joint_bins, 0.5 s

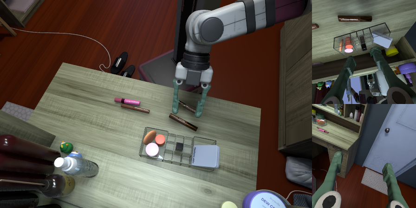R joints 11 43 58 -60 71 -101, 488 -319 234, 54 79 -29, 83 -56 5, 100. L joints -26 67 117 -160 67 -100, 290 492 148, 40 50 -77, -76 65 2, 45. Torso joints 828. Camera 444 629 612, -17 -38 -91, -88 48 -4

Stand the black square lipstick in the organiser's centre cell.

done
